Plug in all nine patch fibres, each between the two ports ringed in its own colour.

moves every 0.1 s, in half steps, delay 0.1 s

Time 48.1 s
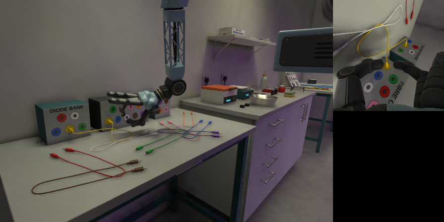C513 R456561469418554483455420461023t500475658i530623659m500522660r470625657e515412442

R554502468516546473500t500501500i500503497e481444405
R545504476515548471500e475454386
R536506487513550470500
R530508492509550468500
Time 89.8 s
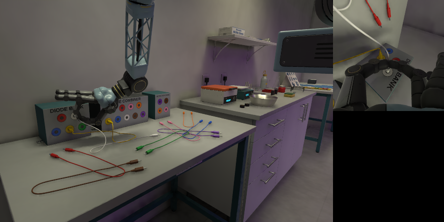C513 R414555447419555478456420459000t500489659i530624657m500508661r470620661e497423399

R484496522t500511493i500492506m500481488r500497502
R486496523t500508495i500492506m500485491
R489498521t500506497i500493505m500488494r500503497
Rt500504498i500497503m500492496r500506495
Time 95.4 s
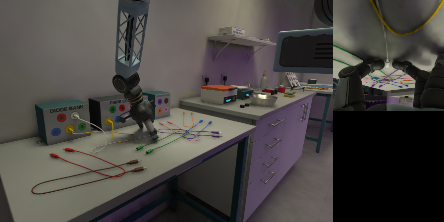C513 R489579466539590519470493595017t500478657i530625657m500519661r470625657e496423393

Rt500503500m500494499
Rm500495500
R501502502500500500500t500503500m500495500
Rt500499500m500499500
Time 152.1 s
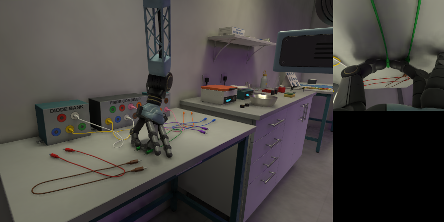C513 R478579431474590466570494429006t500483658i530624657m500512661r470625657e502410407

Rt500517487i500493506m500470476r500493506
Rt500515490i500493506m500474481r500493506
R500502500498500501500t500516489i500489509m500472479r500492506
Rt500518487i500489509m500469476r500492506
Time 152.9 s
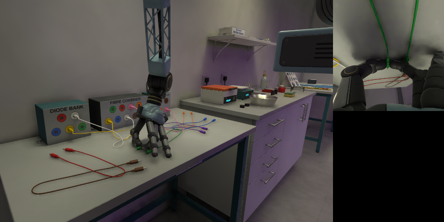C513 R479579431475590465570492429004t500484658i530619662m500512660r470610668e502411408

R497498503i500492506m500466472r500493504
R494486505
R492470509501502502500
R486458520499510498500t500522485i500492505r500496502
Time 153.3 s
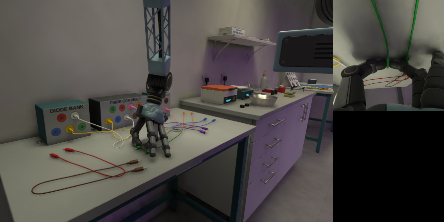C513 R479577431475590465570492429004t500484658i530615665m500511661r470602673e503410407

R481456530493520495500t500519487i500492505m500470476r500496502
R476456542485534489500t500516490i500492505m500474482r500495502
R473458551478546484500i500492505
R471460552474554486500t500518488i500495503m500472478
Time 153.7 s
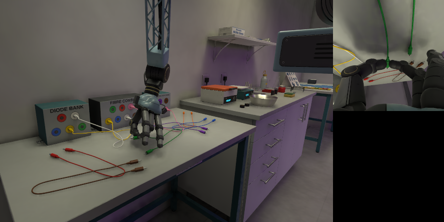C513 R475569437474590464559485420004t500483658i530605671m500511661r470597675e505404409

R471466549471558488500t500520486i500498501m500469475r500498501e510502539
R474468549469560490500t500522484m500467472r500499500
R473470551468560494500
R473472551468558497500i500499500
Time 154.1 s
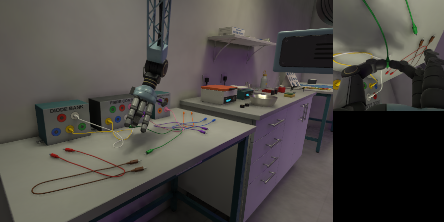C513 R469561447466585459520464409004t500483658i530601674m500511661r470594677e508404417

R474474549467558502500
R476478545467560505500
R477480544467562508500i500497501
R479482540468562512500
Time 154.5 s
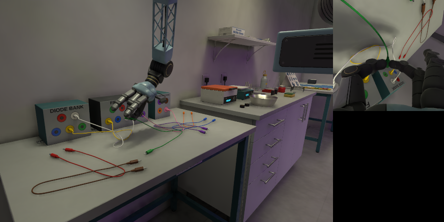C513 R463555457449575458482443420004t500483658i530600674m500511661r470594676e512404429

R479486537469560516500i500496501
R479492534476554518500e519510542
R481498533482546516500e511514530
R478502527489530512500
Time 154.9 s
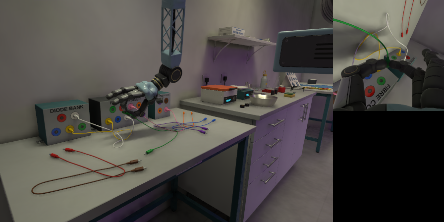C513 R458552466426561470459425448004t500483658i530595676m500511661r470594676e517404440

R481506524495516507500
R485510519
R489510512t500519487i500497501m500470477r500498501
R494506505500500500500t500516489i500493503m500474481r500494503
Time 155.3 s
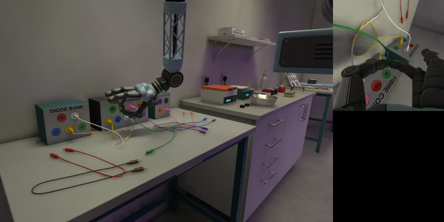C513 R453553472420555478456420458004t500483658i530595676m500511661r470594676e518408443

Rt500513492m500479486r500493503
Rt500511493i500496502m500483488r500497501
Ri500501500r500501499
Ri500504499r500504498
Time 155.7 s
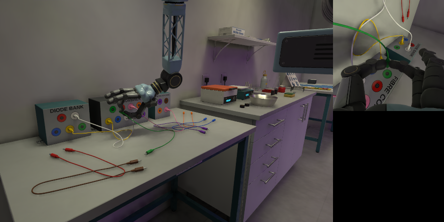C513 R453554472420555478456420458004t500483658i530589678m500511661r470588679e518409444

hold
Ri500503499r500504499
hold
R498498501
R492498507497498500500
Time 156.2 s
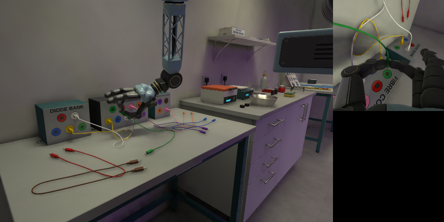C513 R453554472420555478456420458004t500483658i530593677m500511661r470594677e518409444

R483498515496496498500
R477500523496494495500
R476500527497494497500
R479500524
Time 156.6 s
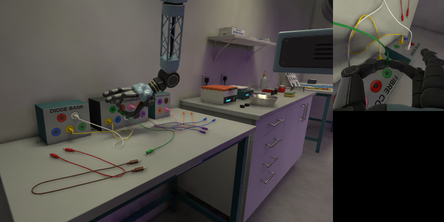C513 R450553475421556475456420459004t500483658i530593677m500511661r470594677e518410445

R483500520
R485498516
R488498511
R489500509
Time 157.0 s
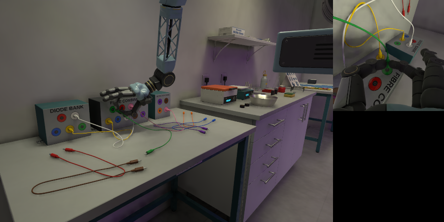C513 R446553479422556473457420459004t500483658i530593677m500511661r470594677e518412447

R492500509
R495500507
hold
Rt500513492i500501499m500479486
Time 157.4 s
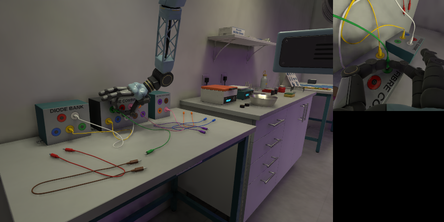C513 R444554481422556473457420459004t500483658i530593677m500511661r470594677e518413447

Rt500515491m500476483
Rt500512493i500499500m500481487r500498500
Rt500511493i500499500m500483488r500499500
R498498501499498498500i500500501
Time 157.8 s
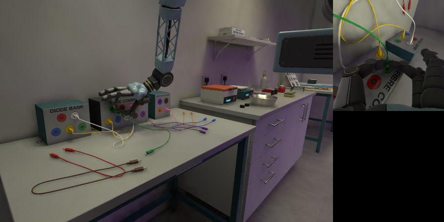C513 R444554481422556474457420459004t500483659i530594676m500511661r470594677e518413447

R498498504i500501500m500483489r500501500
R494498508
R492500507t500513492m500480486r500501499
R494500505t500515490m500477483
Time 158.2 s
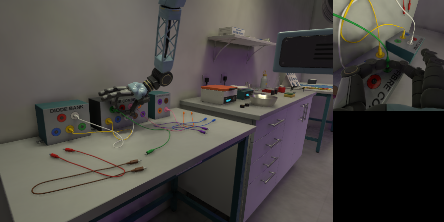C513 R443553482422556473456420459004t500483659i530594677m500510661r470594677e518414447

Rt500518488m500474480
Rt500520487m500471478r500501500
Rt500522485m500468475
Rt500522484m500467473
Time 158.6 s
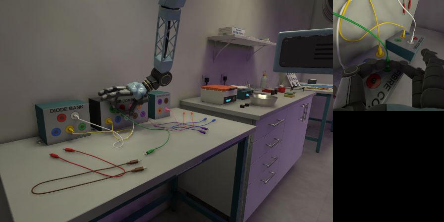C513 R443553482422557473456420459004t500483659i530594677m500510661r470594676e518414448

Rt500515490m500477484
R499500498501502502500t500504498m500494497
R499500498503504503500t500499500m500501500
hold
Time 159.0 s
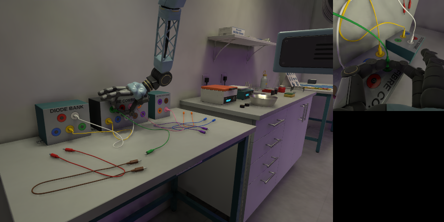C513 R443553482422556473456420459004t500483659i530594677m500510661r470595676e518414447

R500500500501502502500t500498500m500502500
R502500499501502502500m500502500
R505500493t500495500m500504500
R515500484500500500500t500497500i500514493m500505500r500513493
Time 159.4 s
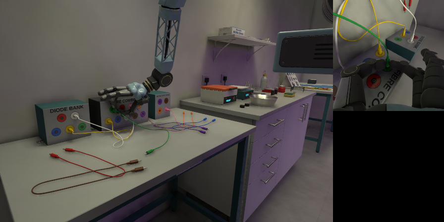C513 R443554482421556476457420459007t500482659i530594677m500512661r470595676e518413447

R523502475t500499499i500517491r500517491
R526504472501502502500t500501499i500517490r500520487
R521504476503506503500t500502499i500516489r500516489
R514502485i500515489m500500499r500514490
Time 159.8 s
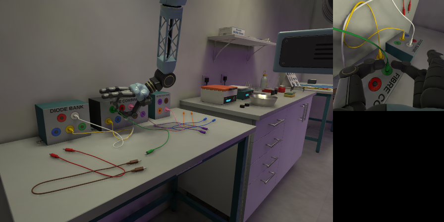C513 R446554478420555476457420459014t500479658i530609669m500516661r470610668e518412446

Rr500509494
Ri500506495r500506495
Rr500502498
Rt500502500i500502498m500498500
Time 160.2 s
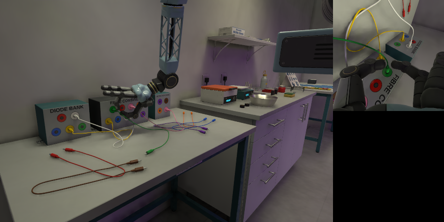C513 R448554476419555478457420459012t500481658i530623658m500516660r470623658e518411446

Rt500505500i500501499m500495500
hold
Rt500505500m500495500
R500500500t500504500m500495500
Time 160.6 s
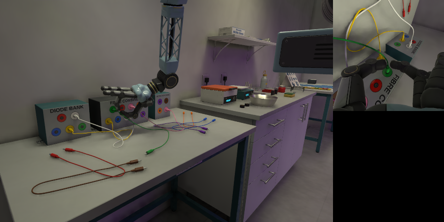C513 R448554476419555478457420459005t500484658i530624657m500513660r470621660e518411446

Rt500504500m500495500
R498500501t500504500m500496500
R495500504t500504500m500495500
R491500508t500505500m500495500
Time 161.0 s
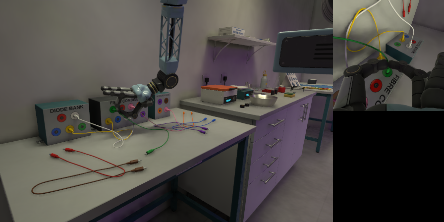C513 R448554476419555478457420459000t500488658i530624657m500508660r470621660e518411446

R488498513m500494499
R485498516t500502498m500496497
R483498517t500511493i500496503m500482488r500501499e495506497
R485498516t500518486i500493506m500471477r500497502
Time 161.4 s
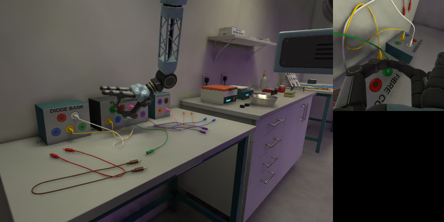C513 R446554478419555478457420459000t500489659i530624657m500508662r470621660e518412446

Rt500521484i500493506m500466472r500494505
Rt500519486i500492506m500470476r500493505
Rt500517488i500492506m500473479r500496503
R491494514t500515490i500492506m500476483
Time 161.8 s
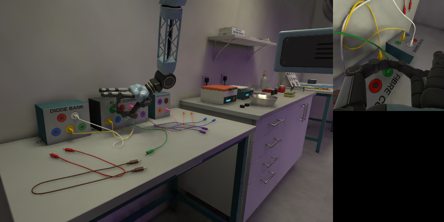C513 R445555478419555478456420459000t500490658i530617663m500507661r470614666e517413446

Rt500513492i500492505m500479486r500502498
R486496515t500511494i500495503m500482489r500504497
R485496516t500508495i500499500m500486491r500506496
Rt500506497m500489494r500508494
